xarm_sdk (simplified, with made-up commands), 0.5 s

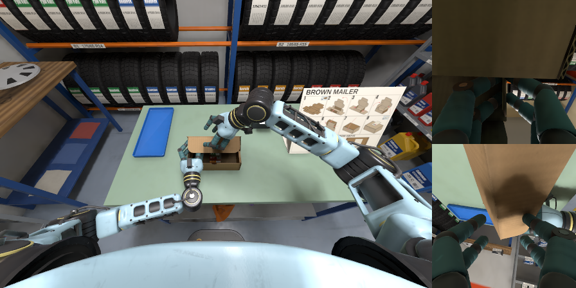R 449 20 1074, 17 57 -80, -98 0 -21, 50, tips 18 -33 131, 19 34 132, -19 33 131, -19 -33 131. L 465 102 999, 99 11 -1, -11 99 -8, 0, tips 19 7 130, 19 -6 129, -19 -4 130, -19 9 128. Base. Head 0 55. Camera 125 0 1491, 57 0 -82, 0 -100 0
right.set_servo_cartesian([449.0, 19.6, 1074.2, -165.5, 34.1, -82.0])
right.set_gripper_position(380)
right.move_thumb(18.4, -32.6, 131.4)
right.move_index(18.6, 33.6, 131.5)
right.move_middle(-18.6, 32.9, 131.2)
right.move_ring(-18.6, -32.6, 131.1)
left.set_servo_cartesian([465.1, 101.8, 999.1, -93.5, 85.3, -87.2])
left.set_gripper_position(0)
left.move_thumb(18.8, 7.2, 130.2)
left.move_index(18.6, -6.1, 129.3)
left.move_middle(-18.6, -4.3, 130.3)
left.move_ring(-18.6, 9.1, 127.8)
base.move(0.0, 0.0, 0.0)
head.move(0.1, 54.9)

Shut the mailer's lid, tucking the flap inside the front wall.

right.set_servo_cartesian([449.2, 20.2, 1073.8, -165.3, 34.1, -81.9])
right.set_gripper_position(392)
right.move_thumb(18.4, -32.8, 131.4)
right.move_index(18.6, 34.1, 131.3)
right.move_middle(-18.6, 33.2, 131.3)
right.move_ring(-18.6, -32.9, 131.2)
left.set_servo_cartesian([465.5, 102.4, 999.1, -93.5, 85.0, -87.2])
left.set_gripper_position(206)
left.move_thumb(18.6, 24.3, 130.7)
left.move_index(18.6, -20.3, 130.6)
left.move_middle(-18.6, -21.7, 130.8)
left.move_ring(-18.6, 23.7, 129.8)
base.move(0.1, -0.1, 0.0)
